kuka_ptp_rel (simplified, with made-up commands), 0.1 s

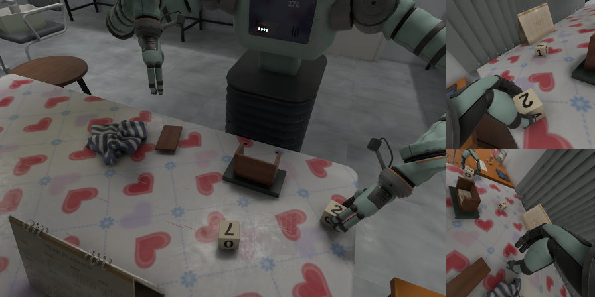R joints 47 62 -17 129 97 -103 62, 469 -200 202, 0 0 -100, 87 49 0, 28, tips 13 19 105, 18 60 105, 4 59 105. L joints 42 74 -48 97 103 -37 21, 530 283 32, -11 -41 -91, -96 27 0, 38, tips 13 -15 105, 18 -65 105, 3 -66 105. Torso joints 186. Base. Camera 963 171 530, -70 -28 -66, -39 92 3

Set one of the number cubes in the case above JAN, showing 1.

R: GRIP(27.8)
L: GRIP(23.0)
L: SET_index({index_x -0.7, index_y 1.0, index_z -0.1})
